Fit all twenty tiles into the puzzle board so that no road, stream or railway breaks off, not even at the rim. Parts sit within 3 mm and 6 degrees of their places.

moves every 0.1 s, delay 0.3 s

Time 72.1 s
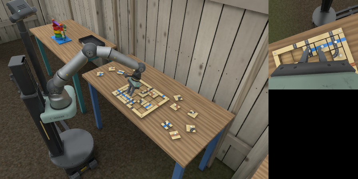C540 R487739522465592482456501590030e427649525

R464499546501505494500
R465500546502505494500
R465500546502505495500
R464500546502505495500
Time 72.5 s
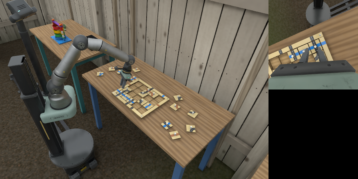C540 R472736542473595485462504592030e413637530

R464500547502505494500
R465499546502505494500
R466500546502505495500
R465500546502505495500
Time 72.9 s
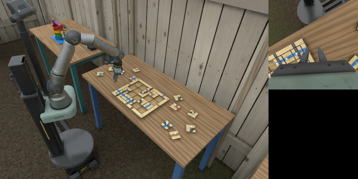C540 R456736562480597490470504595030e401631534

R464500546503505494500
R465501546503505494500
R465503546503505495500
R467508545502505495500
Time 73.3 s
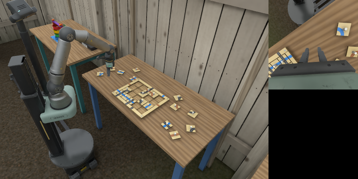C540 R441736583488599493478504597030e391627538

R469514541502505495500
R475517534502504496500
R481517524502503498500
R489513514502502499500
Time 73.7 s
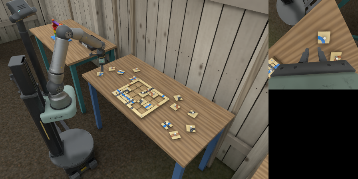C540 R426739602496600497485502599030e385627544

R495508507
R499503502
hold
hold
